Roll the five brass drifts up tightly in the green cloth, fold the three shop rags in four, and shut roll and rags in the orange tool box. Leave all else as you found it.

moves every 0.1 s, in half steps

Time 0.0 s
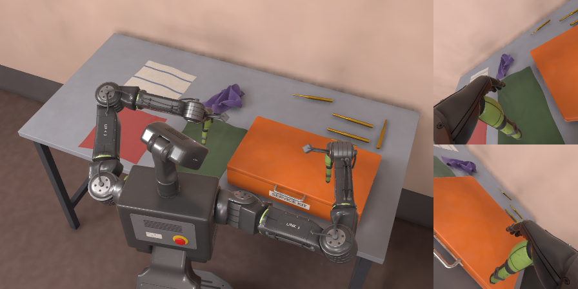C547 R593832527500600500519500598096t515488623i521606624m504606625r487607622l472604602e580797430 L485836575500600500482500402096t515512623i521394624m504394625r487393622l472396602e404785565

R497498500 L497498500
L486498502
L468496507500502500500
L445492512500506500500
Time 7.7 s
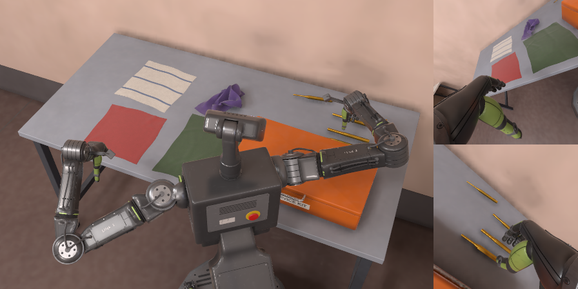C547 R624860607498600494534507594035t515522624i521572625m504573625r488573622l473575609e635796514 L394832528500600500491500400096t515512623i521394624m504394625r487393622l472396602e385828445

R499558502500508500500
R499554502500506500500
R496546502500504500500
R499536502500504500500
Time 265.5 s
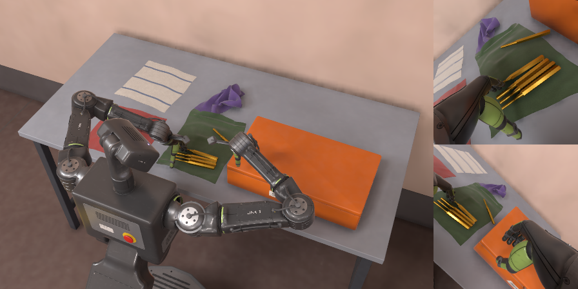C547 R516846548497600501520500598036t515521624i521573625m504572626r488573621l473575609e557804461 L454883583500598481464482408096t515512623i521394624m504394626r488393622l473398603e371813585

L505500513
L504498515
L505498513
L505498511
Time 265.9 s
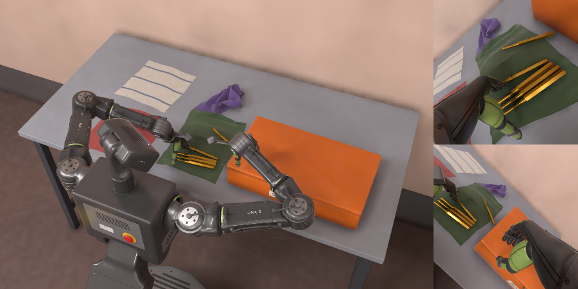C547 R516846548497600501520500598036t515521624i521573625m504572626r488573621l473575609e557804461 L455883586500598481464482408096t515512623i521394624m504394626r488393622l473398603e372814586

L501498508
L501498506
L499498504
hold
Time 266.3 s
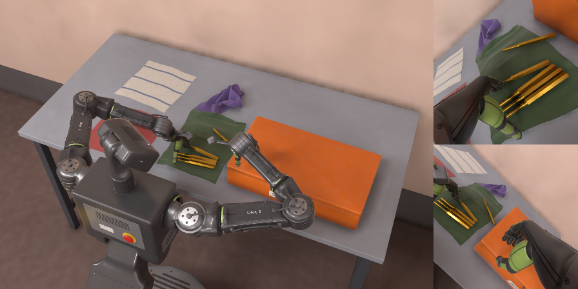C547 R516846548497600501520500598036t515521624i521573625m504572626r488573621l473575609e557804461 L456883588500598481464482408096t515512623i521394624m504394626r488393622l473398603e373814586

hold
hold
L500498493
L502498487
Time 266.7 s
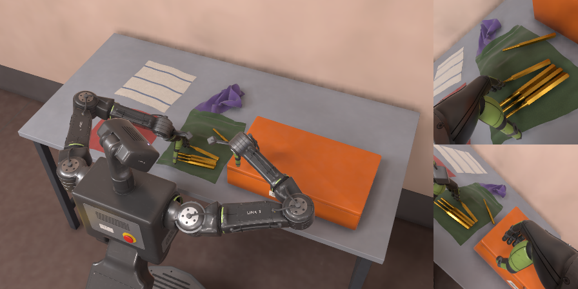C547 R516846548497600501520500598036t515521624i521573625m504572626r488573621l473575609e557804461 L456883588500598481464482408096t515512623i521394624m504394626r488393622l473398603e373814586

L507498480
L512498476
L513496478e522494501
L515496479
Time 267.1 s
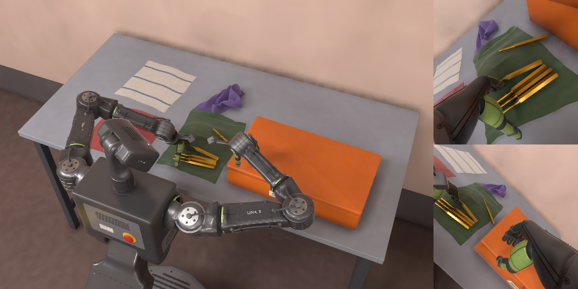C547 R516846548497600501520500598036t515521624i521573625m504572626r488573621l473575609e557804461 L459883583500598481464482408096t515512623i521394624m504394626r488393622l473398603e376814586

L519498484
L519500487
L521498488
L521498488
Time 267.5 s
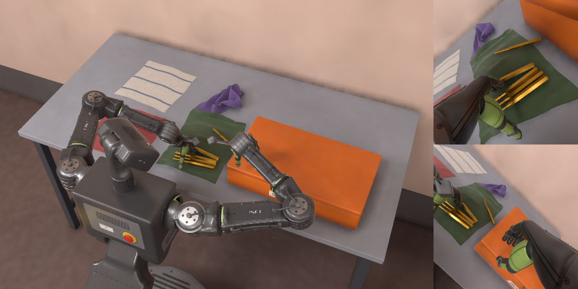C547 R516846548497600501520500598036t515521624i521573625m504572626r488573621l473575609e557804461 L464883580500598481464482408096t515512623i521394624m504394626r488393622l473398603e382814586

L522498489
L524496487
L522496489
L522498489
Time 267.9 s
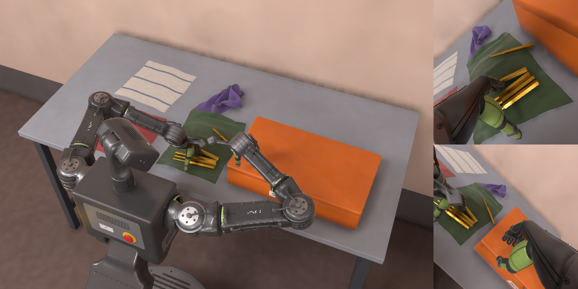C547 R516846548497600501520500598036t515521624i521573625m504572626r488573621l473575609e557804461 L469882578500598481464482408096t515512623i521394624m504394626r488393622l473398603e387814585

L523500492
L525500496e528496495
L522500503
L516498512
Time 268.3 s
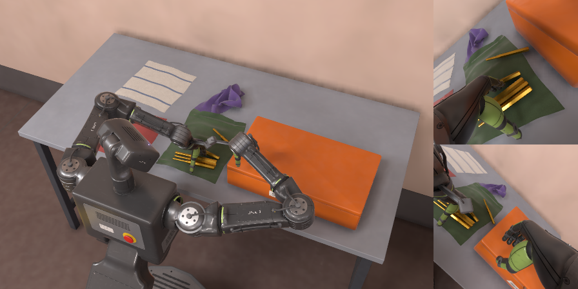C547 R516846548497600501520500598036t515521624i521573625m504572626r488573621l473575609e557804461 L474883577500598481464482408096t515512623i521394624m504394626r488393622l473398603e393814584

L512496518
L510498524
L509498526
L508498523
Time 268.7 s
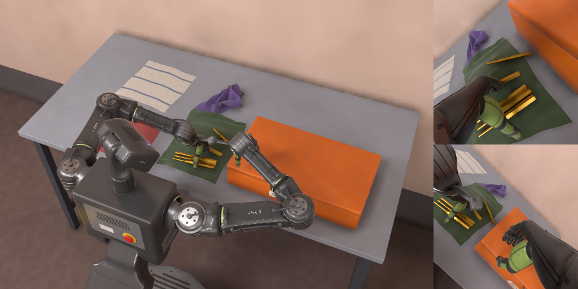C547 R516846548497600501520500598036t515521624i521573625m504572626r488573621l473575609e557804461 L477883582500598481464482408096t515512623i521394624m504394626r488393622l473398603e394815584

L508498523
L508498523
L508498523
L508498523
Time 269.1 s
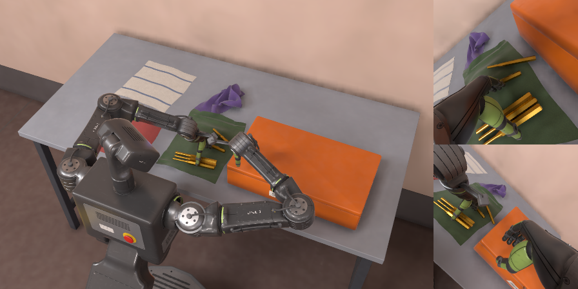C547 R516846548497600501520500598036t515521624i521573625m504572626r488573621l473575609e557804461 L480883587500598481464482408096t515512623i521394624m504394626r488393622l473398603e395816584

L508498520
L506498516
L504498512
L501498508
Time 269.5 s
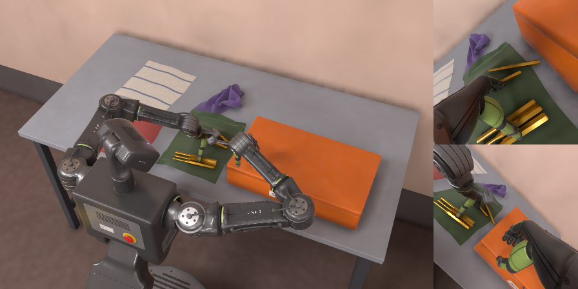C547 R516846548497600501520500598036t515521624i521573625m504572626r488573621l473575609e557804461 L481883591500598481464482408096t515512623i521394624m504394626r488393622l473398603e397816584

hold
hold
hold
L493486493e500488500
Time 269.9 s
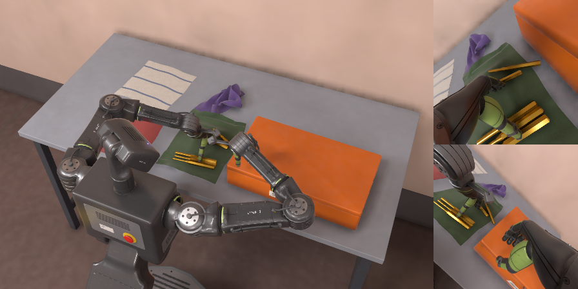C547 R516846548497600501520500598036t515521624i521573625m504572626r488573621l473575609e557804461 L482883592500598481464482408096t515512623i521394624m504394626r488393622l473398603e397816584

L488474486e494478501
L484472474
L480478462
L477482452
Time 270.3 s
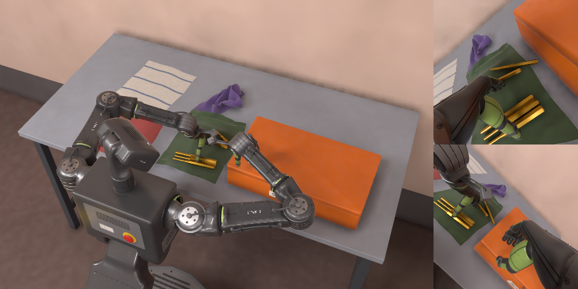C547 R516846548497600501520500598036t515521624i521573625m504572626r488573621l473575609e557804461 L479878586500598481464483408096t515512623i521394624m504394626r488393622l473398603e394812584

L476484447
L476488444
L474492443e498488499
L473496442
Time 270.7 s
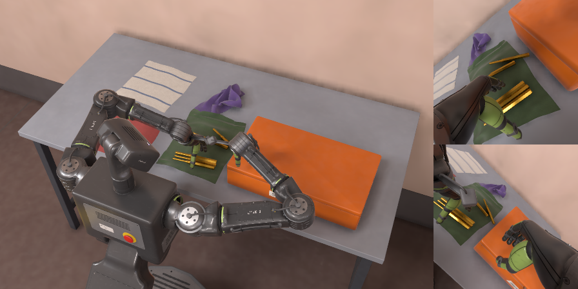C547 R516846548496600501520500598036t515521624i521573625m504572626r488573621l473575609e557804461 L474876575500598482464483408096t515512623i521394624m504394626r488393622l473398603e393810584

L474498440
L474504440
L476510444
L482514456
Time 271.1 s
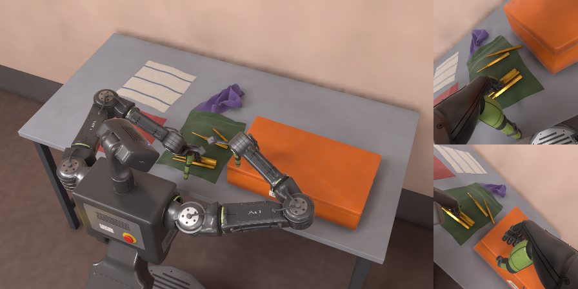C547 R516846548497600501520500598036t515521624i521573625m504572626r488573621l473575609e557804461 L469877562500598482464483408096t515512623i521394624m504394626r488393622l473398603e393811584

L486516471
L492520484
L493520493e506504499
L495512497e507500497
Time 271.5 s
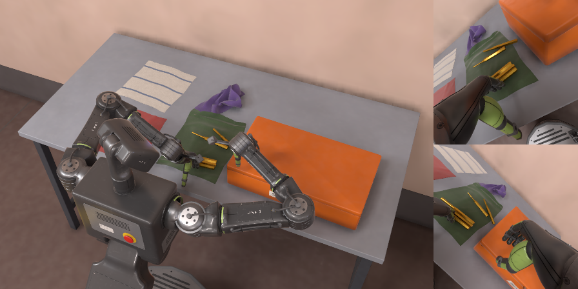C547 R516846548497600501520500598036t515521624i521573625m504572626r488573621l473575609e557804461 L467881558500598481464483408096t515512623i521394624m504394626r488393622l473398603e395813584

Le504500498
L498498499
hold
hold
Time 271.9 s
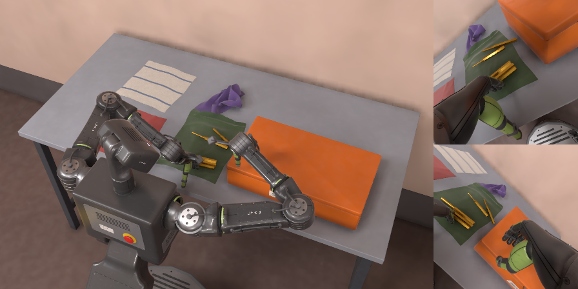C547 R516846548496600501520500598036t515521624i521573625m504572626r488573621l473575609e557805461 L467882558500598481464483408096t515512623i521394624m504394626r488393622l473398603e395813584

hold
hold
L499500502
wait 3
L499500502
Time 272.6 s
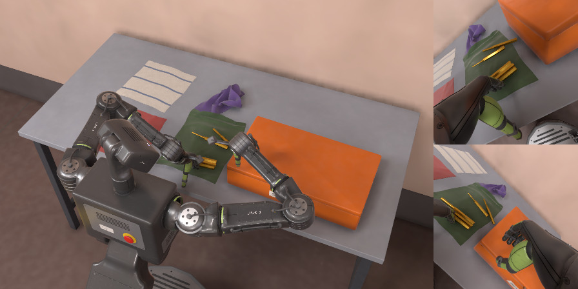C547 R516846548497600501520500598036t515521624i521573625m504572626r488573621l473575609e557805461 L467882558500598481464482408096t515512623i521394624m504394626r488393622l473398603e395813584

L500502507
L504502512
L506500516
L506500519
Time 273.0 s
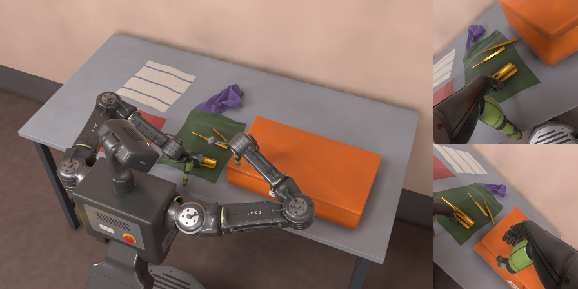C547 R516846548497600501520500598036t515521624i521573625m504572626r488573621l473575609e557805461 L468883560500598481464483408096t515512623i521394624m504394626r488393622l473398603e394813584

L508500520
L507498522
L505498521m500498499
L506498519
